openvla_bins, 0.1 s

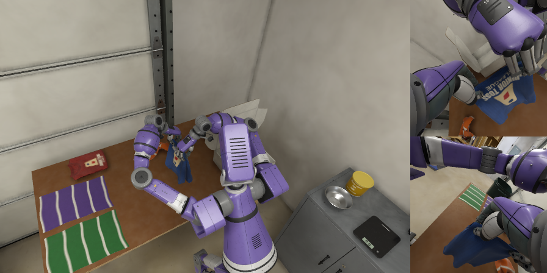R -107 114 1312, -8 71 70, -86 31 -41, 2, tips 16 42 123, 22 59 126, 5 59 126, -13 54 122. L -174 40 1380, -8 71 70, -86 31 -41, 2, tips 15 -43 121, 16 -60 125, 4 -59 125, -13 -55 122. Base. Camera 1390, 8 -71 -70

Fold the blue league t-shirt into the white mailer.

128 128 128 128 128 128 0 128 128 128 128 128 128 128 128 128 128 128 128 128 128 128 128 128 128 0 128 128 128 128 128 128 128 128 128 128 128 128 125 114 128
